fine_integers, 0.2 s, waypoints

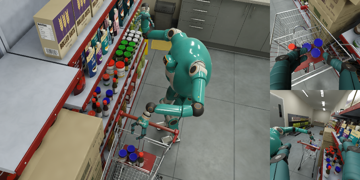R 300 -242 1329, 31 95 -7, 94 -29 20, 126, tips 0 -75 146, 12 74 147, -12 74 147. L 550 501 939, 50 28 -82, 49 -87 0, 40, tips 0 29 145, 12 -28 146, -12 -28 146. Base. Camera 832 1385 2412, -19 -65 -74, -97 25 3
29973,-24201,132943,-14156,-12627,-15334,12610,0,-7489,14559,1151,7362,14674,-1151,7362,14674,55036,50109,93928,-27701,-7232,-8666,4034,0,2938,14502,1151,-2790,14629,-1152,-2821,14636,0,0,0

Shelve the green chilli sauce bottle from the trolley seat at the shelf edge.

29961,-24197,132971,-14160,-12630,-15334,12610,0,-7487,14559,1151,7360,14675,-1152,7360,14675,53353,54887,93135,-26946,-8548,-8590,4060,0,2928,14538,1151,-2800,14623,-1152,-2770,14675,-9,8,-1
